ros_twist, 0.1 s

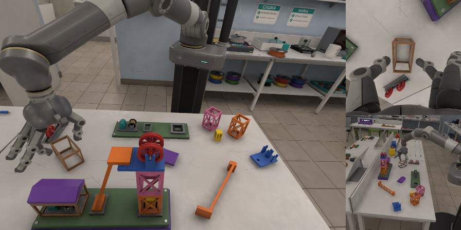R 732 -272 85, 0 0 -100, 91 -41 0, 67, tips 0 -47 176, 30 120 161, 0 44 178, -30 124 157. Camera 1021 162 521, -79 -19 -59, -29 95 8

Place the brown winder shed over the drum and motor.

twist: {linear: {x: 0.008, y: 0.005, z: -0.032}, angular: {x: 0.00, y: 0.00, z: 0.00}}
gripper: {position: 0.058}
thumb: {thumb_x: 0.000, thumb_y: 0.014, thumb_z: 0.000}
index: {index_x: 0.000, index_y: 0.000, index_z: 0.000}
middle: {middle_x: 0.000, middle_y: -0.016, middle_z: 0.000}
ring: {ring_x: 0.000, ring_y: 0.000, ring_z: 0.000}
